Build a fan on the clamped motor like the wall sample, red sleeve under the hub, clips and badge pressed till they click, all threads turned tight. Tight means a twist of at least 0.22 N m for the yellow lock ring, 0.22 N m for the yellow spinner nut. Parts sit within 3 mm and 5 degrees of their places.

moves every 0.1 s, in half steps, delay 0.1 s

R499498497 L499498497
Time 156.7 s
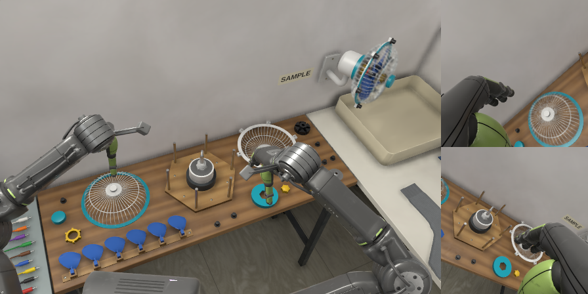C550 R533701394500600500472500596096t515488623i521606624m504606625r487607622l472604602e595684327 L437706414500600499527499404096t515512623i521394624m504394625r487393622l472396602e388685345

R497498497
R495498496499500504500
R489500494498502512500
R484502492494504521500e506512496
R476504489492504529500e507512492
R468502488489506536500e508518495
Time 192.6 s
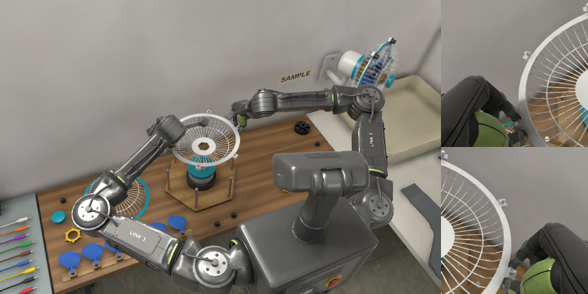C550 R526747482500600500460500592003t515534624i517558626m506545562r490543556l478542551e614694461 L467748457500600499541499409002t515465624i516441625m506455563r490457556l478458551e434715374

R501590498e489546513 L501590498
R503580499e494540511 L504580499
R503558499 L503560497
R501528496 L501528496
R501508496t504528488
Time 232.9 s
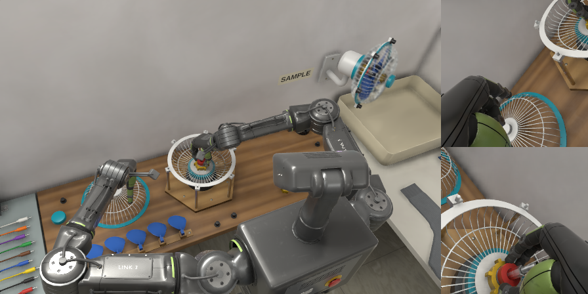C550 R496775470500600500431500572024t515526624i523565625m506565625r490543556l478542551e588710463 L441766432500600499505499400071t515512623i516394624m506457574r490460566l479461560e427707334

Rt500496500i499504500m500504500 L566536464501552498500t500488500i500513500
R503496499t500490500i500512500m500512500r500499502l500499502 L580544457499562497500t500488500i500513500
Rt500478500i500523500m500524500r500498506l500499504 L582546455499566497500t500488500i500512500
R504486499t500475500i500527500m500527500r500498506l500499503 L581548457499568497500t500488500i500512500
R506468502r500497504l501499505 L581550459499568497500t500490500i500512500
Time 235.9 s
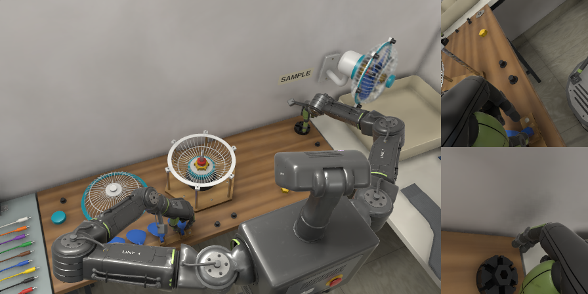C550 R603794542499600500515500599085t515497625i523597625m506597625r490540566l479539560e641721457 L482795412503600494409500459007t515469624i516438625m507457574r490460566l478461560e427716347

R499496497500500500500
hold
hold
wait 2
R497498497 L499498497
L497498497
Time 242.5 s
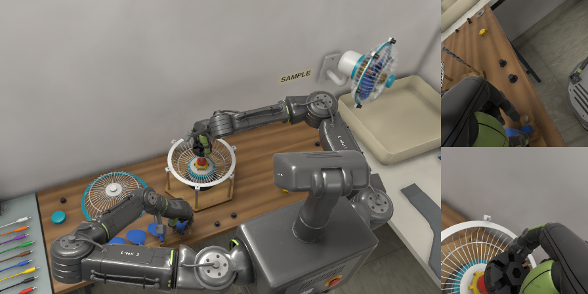C550 R496757470500600500460500592059t515508624i524582625m506582625r490542556l478542551e582700459 L482795412503600494409500459007t515469624i516438625m507457574r490460566l478461560e427716347

R502506501499488504500
R504518501
R504528501
R503532499e496510501
R501526498
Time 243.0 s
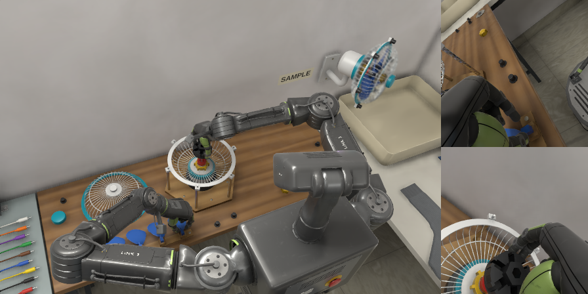C550 R496761471499600499455500589059t515508624i524582625m506582625r490542556l478542551e584703460 L482795412503600494409500459007t515469624i516438625m507457574r490460566l478461560e427716347

R501514496
hold
hold
hold
R503498499
R503500499499498502500
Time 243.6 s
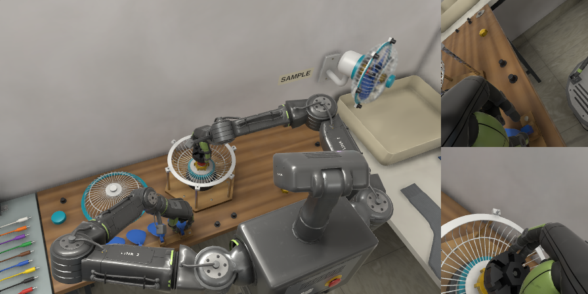C550 R496765470499600499455500589059t515508624i524582625m506582625r490542556l478542551e583704460 L482795412503600494409500459007t515469624i516438625m507457574r490460566l478461560e427716347

R503504499
R503506499
R503508499
R503508499
R503508499
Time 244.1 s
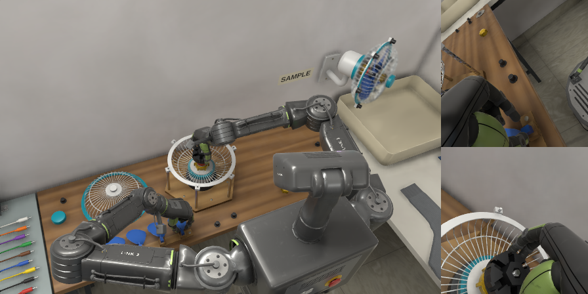C550 R496767470498600499455500589059t515508624i524582625m506582625r490542556l478542551e584705461 L482795412503600494409500459007t515469624i516438625m507457574r490460566l478461560e427716347

R503508499
R503508499
R503508499
R503508499
R503508499
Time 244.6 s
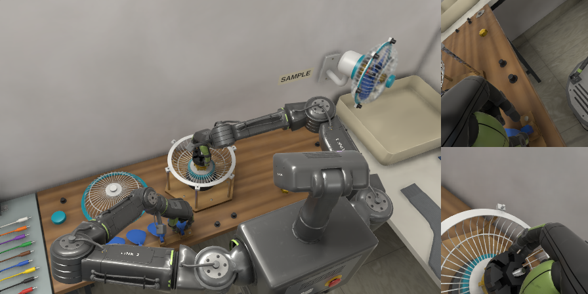C550 R496769470498600499454500589059t515508624i524582625m506582625r490542556l478542551e584707461 L482795412503600494409500459007t515469624i516438625m507457574r490460566l478461560e427716347

R503508499
R503508499
R503506499
hold
Rt500526497i498486498m501487498r500501500
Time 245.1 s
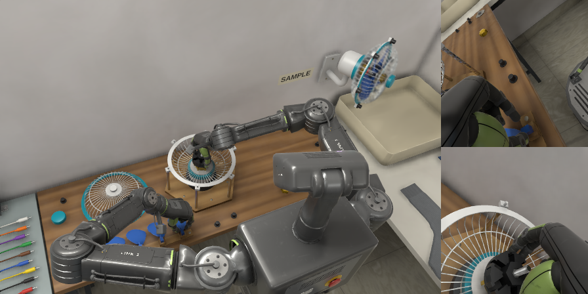C550 R496772470498600499455500589059t515508624i524582625m506582625r490542556l478542551e583709461 L482795412503600494409500459007t515469624i516438625m507457574r490460566l478461560e427716347

hold
hold
Rt500514500i499493500m500494499 L502508501
Rt501500500i501500500m499500500r500499500 L500520500502502501500
R503496499t501498500i500502500m499502500 L500522500
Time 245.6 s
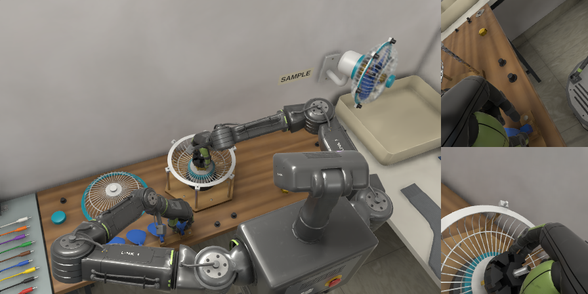C550 R496772470498600499455500589060t514507624i524582625m507582625r490543556l478542551e583709461 L482796412503600494409500459007t515469624i516438625m507457574r490460566l478461560e427716347

Rt501496500i500504500m500504500 L501516498
Rt500491500i500511500m500512500r500499502l500499501 L503508499
R503492499i500510500l501498505
R503480499t500497500m500507500r500499506l500499504
R504470499i499501500r500499504l501498504
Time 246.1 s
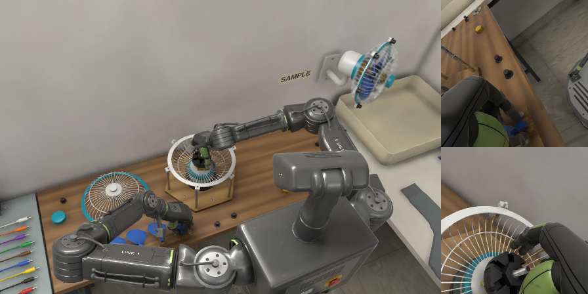C550 R496771470498600499454500589081t515497624i524594626m506594626r490541558l478540553e583708461 L481800412502600495408500460007t515469624i516438625m507457574r490460566l478461560e427718348

R504464499l500499505
R503466499t500501500r500500502
R501478498t500501500r500500502
Rr500500502
Rr500500502l501500501
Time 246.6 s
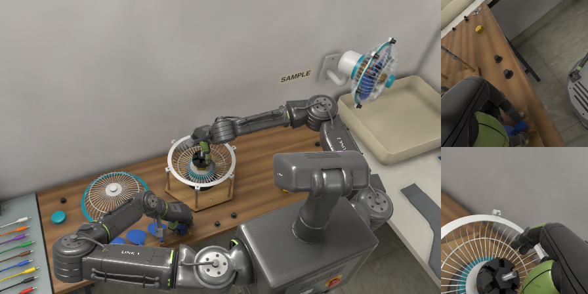C550 R496764470498600499454500589079t515499624i523594626m506594626r490540563l478539559e584705461 L481800412502600495408500460007t515469624i516438625m507457574r490460566l478461560e427718348

Rr500500502
Rr500500502
hold
hold
L504496499
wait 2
R504496499 L503498499
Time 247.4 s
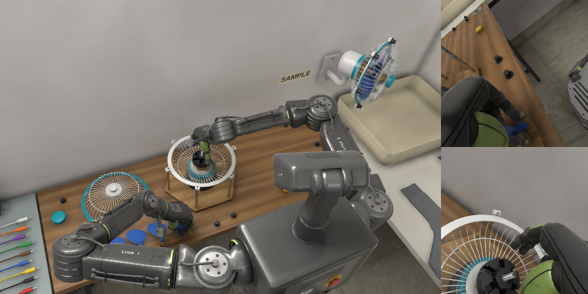C550 R496764470498600499454500589079t515500625i523594626m506594626r490540566l479539560e584705461 L482800412503600495408500460007t515469624i516438625m507457574r490460566l478461560e427718348

hold
R513488500 Lt500496500i500503500
R526474503e523480502 L503500499
R559464509500498500500e555474507 Lt500496500i500503500
R595466513500494500500e598478512 L503500499499500502500t499496500i500504500
R622476521500490500500e628490510 L503494499t499496500
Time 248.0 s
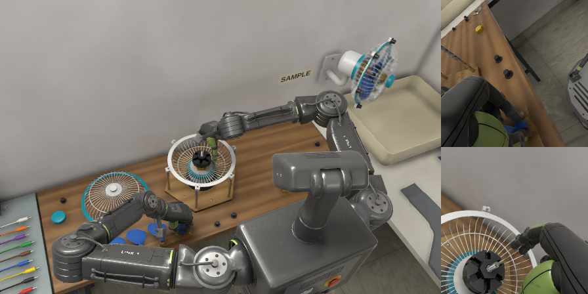C550 R504759472498600499453500588079t515500625i523594626m506594626r490540566l479539560e590702462 L481800412503600495408500460001t515465624i516440625m507457574r490460566l478461560e427718349

R632494524499482497500e638504501 L504488499t500496500i500502500
R631508526499476497500e642516490 L503480499t501497499i501503499l501500499
R628516527501476498500e642524477 L501474498t501492497i501508497m500500498r500499498l501500498
R626518527501478498500e636530464 L500466500t501487495i502514495m500500497r500500497l501500497
R628520527501480498500e626530452 L498454506500498500500t501487495m500500497
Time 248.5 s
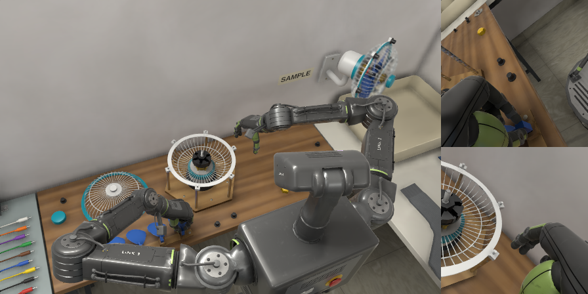C550 R538760479499600500438500579079t515500625i523594626m506594626r490540566l479539560e627703461 L482796412502600495408500460000t515463624i516442625m507456573r490460565l479461559e427716348

R612518526501486498500e608524450 L489432517500492500500m500500497r500500497l501500497
R585516518500492500500e573518458 L479412535500484500500i502513495m500500497r500500497
R552510510 L471400549502480501500m500500497l501500498
R521502506501498498500 L470398559502478501500m500500497r500500497l500500498
L478404573502478501500e509458535
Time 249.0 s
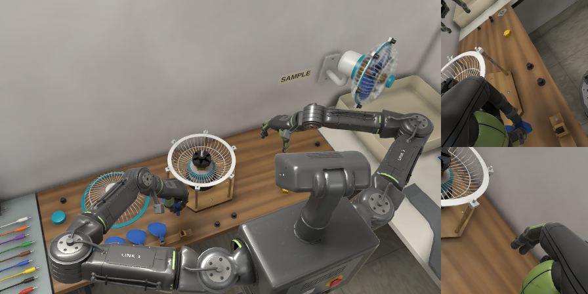C550 R561764484499600500431499572079t515500625i523594626m506594626r490540566l479539560e652709449 L477775421502600496414500449000t515463624i516443625m507456568r490460561l479461555e427710345

L491418588501480503500t502487496m500500497r500499497l500500498
L507436603501482503500
L521458612502484501500
L533474614502486501500m500500497r500499498l500499499e537476603
L541484615502484501500e547476604
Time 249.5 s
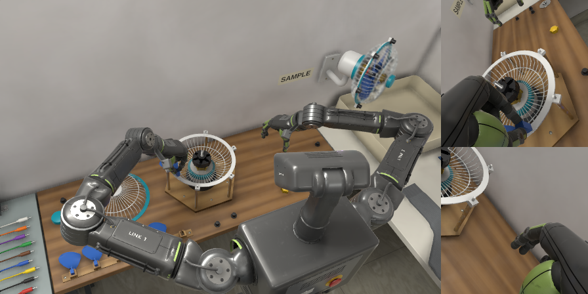C550 R561764485500600500431500572079t515500625i523594626m506594626r490540566l479539560e653709449 L477758448502600497424500435000t515463624i516443625m507456565r490459558l479461553e431701362

R501498496 L549496605503480503500e553478596
L557508589503474503500m500499499r499499499l500499499e554478581
L553520564503474503500
L537528539504480501500
R499498497 L518526515504488501500
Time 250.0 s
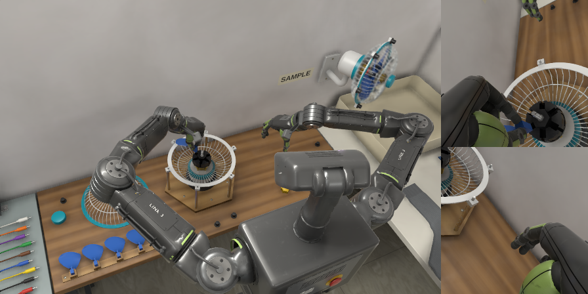C550 R561764485500600500431500572079t515500625i523594626m506594626r490540566l479539560e653709449 L490760472500600498438498422000t515463624i516443625m507455563r490458556l478459551e444695386

L506512502
L499502497
hold
hold
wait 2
R497498497 L497500497
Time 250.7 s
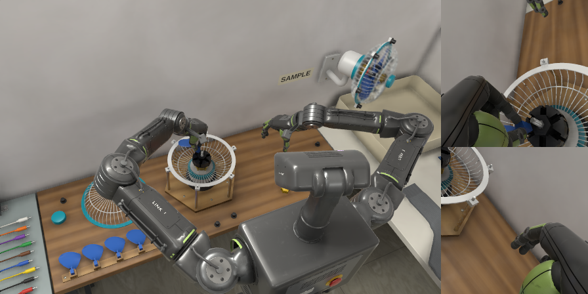C550 R561764485500600500431500572079t515500625i523594626m506594626r490540566l479539560e653709449 L491762473500600499441499419000t515463624i516443625m507455562r490458556l478459551e446695388

hold
hold
hold
L499498496502500501500
L498500495511498504500
L498502493519496507500
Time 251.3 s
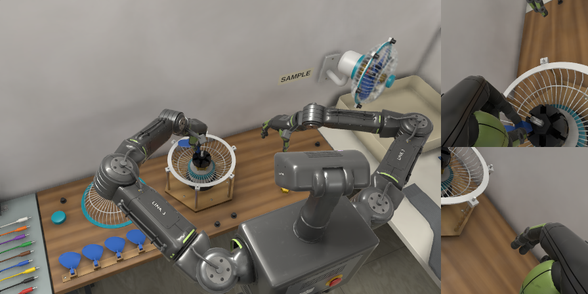C550 R561764484500600500431500572079t515500625i523594626m506594626r490540566l479539560e652709449 L491763473500600500441499419000t515463624i516443625m507455562r490458556l478459551e446695388

L498504493514496503500
L499506496
R499498497 L501508498
L501510498
L501508498
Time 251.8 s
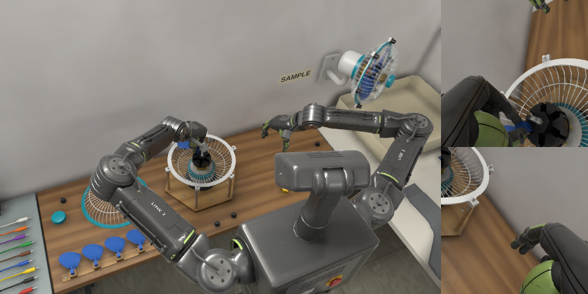C550 R561764484500600500431500572079t515500625i523594626m506594626r490540566l479539560e652709449 L491764473497600508443505418000t515463624i516443625m507455562r490458556l478459551e445693386

L501508496
L499506496502500501500
L499506496
L499506497500498500500
L499508497e508496507
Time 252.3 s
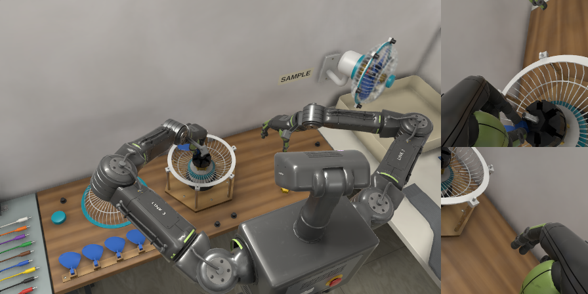C550 R561764484500600500431500572079t515500625i523594626m506594626r490540566l479539560e652709449 L491767473497600509443505418000t515463624i516443625m507455562r490458556l478459551e445693386

L499508497500498500500e508494507
L501506498e504500506
L499504497e499504502
Le499504502
L499498497
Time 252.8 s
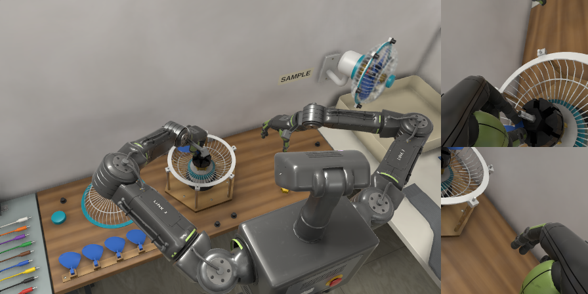C550 R561764484500600500431500572079t515500625i523594626m506594626r490540566l479539560e652709449 L491769473496600508444505417000t515463624i516443625m507455562r490458556l478459551e446693387

hold
hold
Rt500499500i499502500m500494499
Rt500495500i497506500m499476492
Rt500491499i494510499m499455470
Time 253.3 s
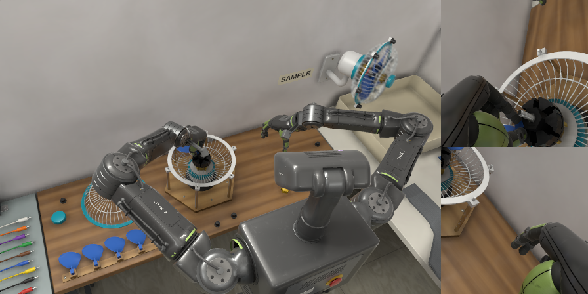C550 R561764484500600500431500572078t515499625i523595626m506591625r490540566l479539560e652709449 L491769473496600509444505417000t515463624i516443625m507455562r490458556l478459551e446693387

Rt500490499i493509498m500458454
Rm501475459
Rt500496499i497502499m501493477
Rm501499492
hold
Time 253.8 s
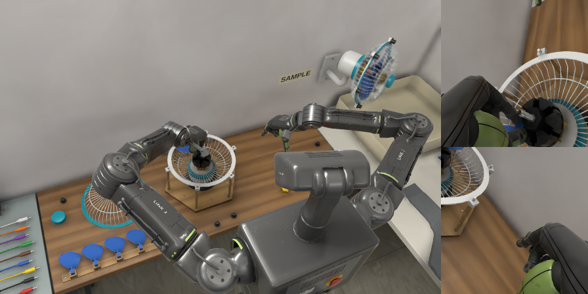C550 R561764484500600500431500572070t515488623i515603625m506544576r490540566l479539560e652709449 L491769473496600509444505417000t515463624i516443625m507455562r490458556l478459551e446693387

Rm500500499
R503498497t500510502i500494502 Lt502490497i501509497r500499500l500499500
R523506496500504500500t500516501i500489502 Lt501497499i501503499
R548516492500508500500t500515499i500488501 L501496498t500501500i500499500r500501500l500501500
R579530488500514500500t500511495i500489498 L501496496t500503500i500497500r500501500l500501500
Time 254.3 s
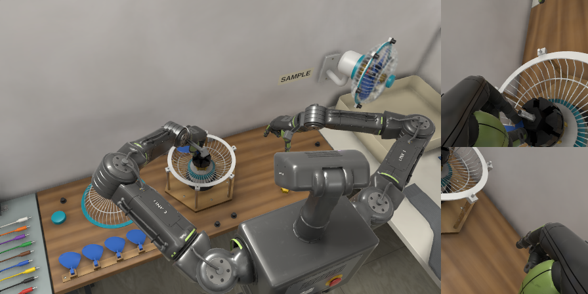C550 R564765484500600500432500574056t515499625i515597626m506544574r490540566l479539560e654709448 L491769473497600509444505417000t515463624i516442625m507455563r490457556l478458551e446693387

R603540486500518500500t500509489i500490492 Lt500504500i499497500
R614548486500522500500t501511484i501487483 L499496496
R612550485500526500500t501510487i501489485 L499492497t500503500m500500502r500501502l501500501
R609550486500534500500t501508492i501490490 L497478497t500502500i500499500m500503504r500501503l501502503
R606550490500540500500t500503497i500497497 L491464490t500502500i500499500m500500505r500501507l501501505
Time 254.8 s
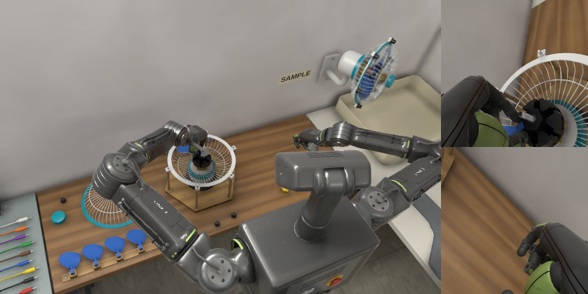C550 R592777481499600500448499586030t516516608i516578609m506544574r490540566l479539560e672717430 L491768473496600509444505417006t515468624i515439625m507455563r490459557l478459552e446692387

R605552493500544500500t500504499i500497499 L474460467500502500500i500499500m500502506
R601554498501544498500i500498499 L453468442500506500500m499500507l501500502
R599560502501544498500t500505499i501496498m500500498r500500498l500501498e514508456 L433482416498510499500m499500506r500500502l500500502
R592560506501540498500t500499500i500499500m500500499r500500501l500501500e509510469 L426500399494516498500r500500502
R568552506500530500500t500502499i500496499m500500498r500500499l500500499 L435522393493524495500r500500502l500500502
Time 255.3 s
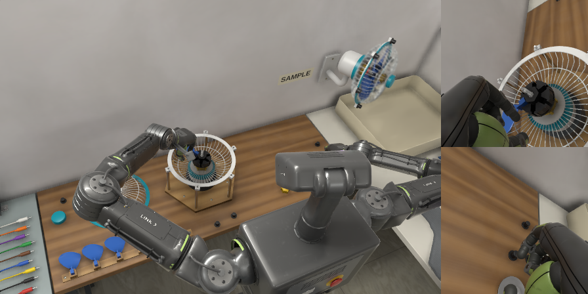C550 R620793481499600500486500599021t516522606i517572607m506544574r490540565l479539559e681720413 L480761459497600508440505420007t515469624i515437625m506457573r490460563l478461557e438693373

R547542504500520500500t500499500i500499501m500500501r500500501l500500501 L448540392493530495500m500500501r500500502e460556411
R523522502501510498500t500503499i500496499m500500499r500500499l500500499 L460554392491534497500l501500502e473548422
Rt500499501i499503501m500500501r500500501l500500501 L471562392490538498500m500500501e482546434
Rm500500501 L477570394490536498500e486544438
R498496499500500500500 L479574394490532498500e491538442
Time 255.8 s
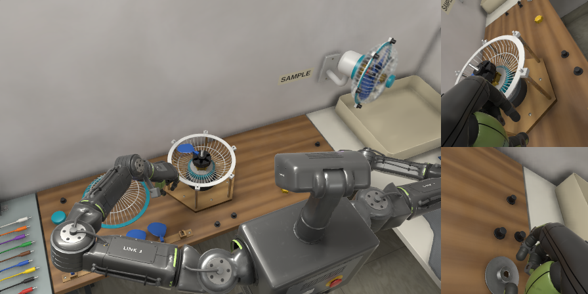C550 R629801482499600500499500600019t516523606i517570607m506544573r490540565l478539559e681721411 L469772433501600502421502439007t515469624i515437625m506457574r490460566l479461559e428706349

Ri500501500 L483576396492528499500
L488576404494522500500
L492566427496514501500
L494552451498508499500
L498528476498504499500
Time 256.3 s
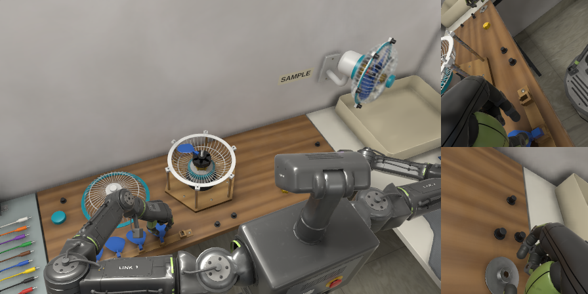C550 R628801482499600500499500600022t516521607i517573607m506544574r490540566l478539560e681721411 L465793406502600496409500459007t515469624i515437625m506457574r490460566l479461560e427716335

hold
hold
hold
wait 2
L499498502
hold
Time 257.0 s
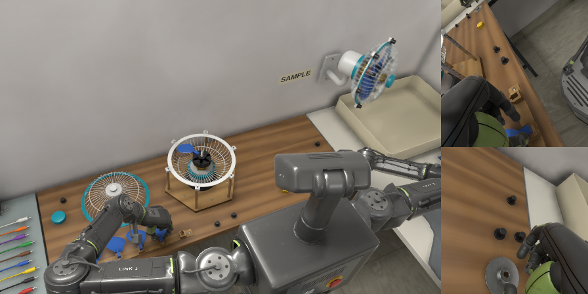C550 R628801482499600500499500600022t516521607i517573607m506544574r490540566l478539560e681721411 L465795404502600495409500460007t515469624i515437625m506457574r490460566l479461560e427717334

hold
hold
L498510499
L498520499
L498522499
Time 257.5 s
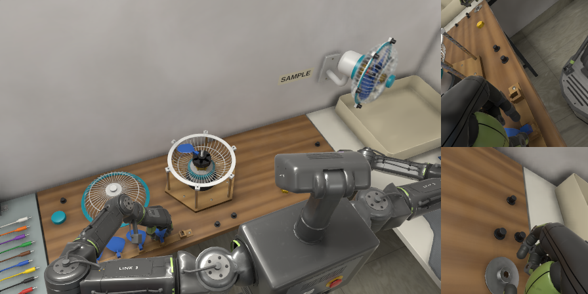C550 R628801482499600500499500600022t516521607i517573607m506544574r490540566l478539560e681721411 L465797405502600495409500460007t515469624i515437625m506457574r490460566l479461560e427717334

L500518500
L500510500
hold
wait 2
Lt500496500i500505500
L499500497
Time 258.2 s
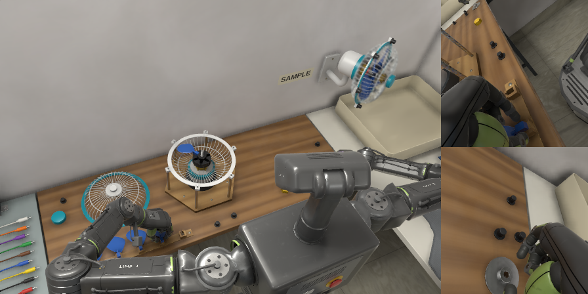C550 R628801482499600500499500600022t516521607i517573607m506544574r490540566l478539560e681721411 L465800405502600495409500460007t515469624i515437625m506457574r490460566l479461560e427718336

hold
Lt500496500i501505500
L500500500i500501500
Lt500496500
L500494500t500497499i501506498m500500499
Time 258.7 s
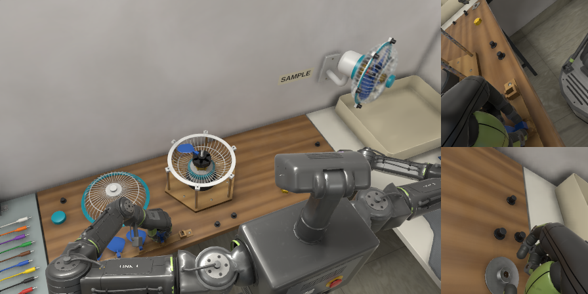C550 R628801482499600500499500600022t516521607i517573607m506544574r490540566l478539560e681721411 L465800405502600495409500460000t515465624i516442626m506457574r490460566l479461560e427718336

L498486499t501492497i502512496m500500497r500500498l500500498
L498476499t501488495i503516494r500500497
L500470500t501487495m500500497l501500497
L503464503500496500500t501486495m500500497r500500497
L507454511500488500500m500500497r500500497l501499498
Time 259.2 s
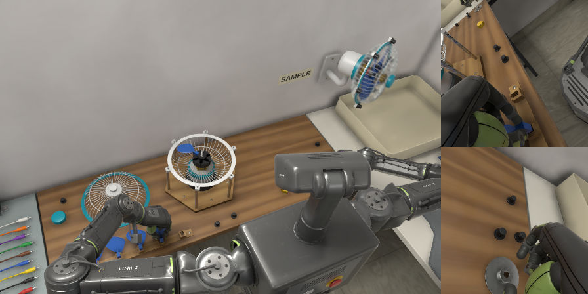C550 R628801482499600500499500600022t516521607i517573607m506544574r490540566l478539560e681721411 L465795405502600495409500459000t515464624i517444625m506456571r490460563l479461557e427717334

L512440530500474500500m500500497l500500498
L520430552502458501500m500500497r500500497l500500498
L525430565502448501500m500500497l500500498e500470517
L528434570502444501500
L532438571502444501500t502486495m500500497r500499498l500499498
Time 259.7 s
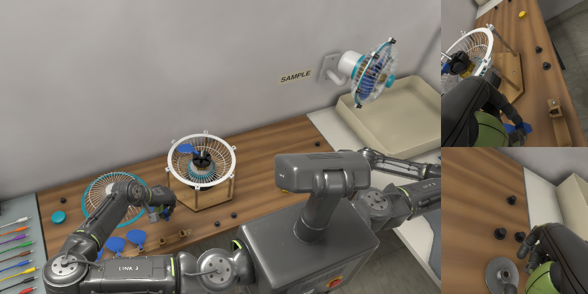C550 R628801482499600500499500600022t516521607i517573607m506544574r490540566l478539560e681721411 L470779417503600497427500431000t515464624i517444625m506456566r490460559l479460554e427713334

L533440574502442501500
L532442576500442500500
L534446576500442500500m500499498r500499498l500499499
L535450581501440503500
L535456581501440503500
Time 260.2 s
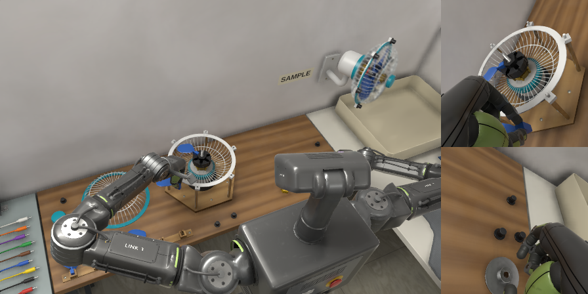C550 R628801482500600500499500600022t516521607i517573607m506544574r490540566l478539560e681721411 L478764438502600498472499404000t515464624i517444625m506456563r490459557l478459552e429700350

L536464583502440501500t503486495r499498499l500499499e547448604
L536476583502440501500e558454608
L535494581502442501500e567470609
L534510576500446500500
L524520556500460500500
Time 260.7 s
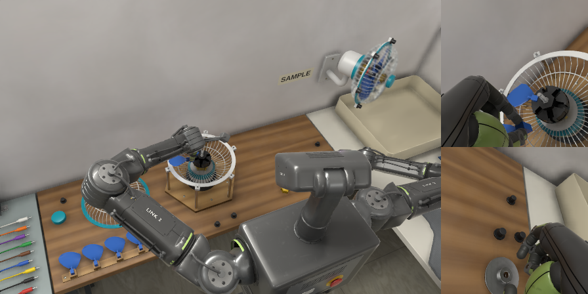C550 R628801483499600500499500600022t516521607i517573607m506544574r490540566l478539560e681721411 L488758461500600499525499403000t516464624i517444625m506455563r490457556l478458551e442688378

L514524533500474500500
L502514511502488501500
L498504499
hold
hold
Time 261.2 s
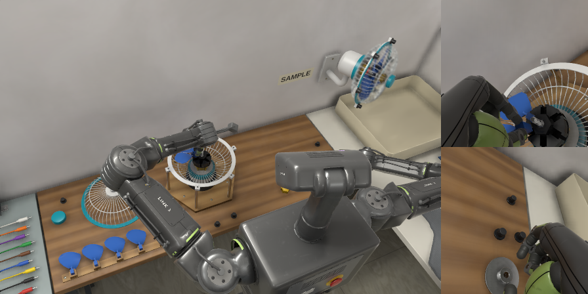C550 R628801482499600500499500600022t516521607i517573607m506544574r490540566l478539560e681721411 L490762468500600500540500409000t516464624i517444625m506455563r490457556l478458551e450689390

hold
hold
hold
L499498496
hold
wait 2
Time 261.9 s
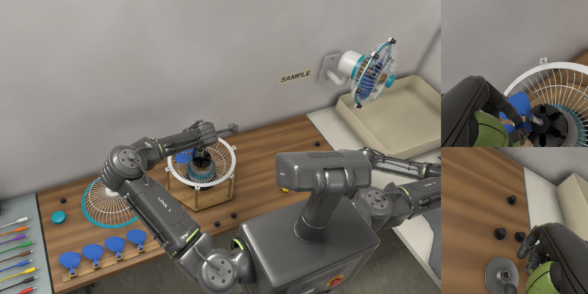C550 R628801483499600500499500600022t516521607i517573607m506544574r490540566l478539560e681721411 L490762467500600499540500408000t516464624i517444625m506455563r490457556l478458551e450689390

L499498497499494502500
L499500497499486504500
L501504498499484504500
L501508498t503486495i501513495
L499510497
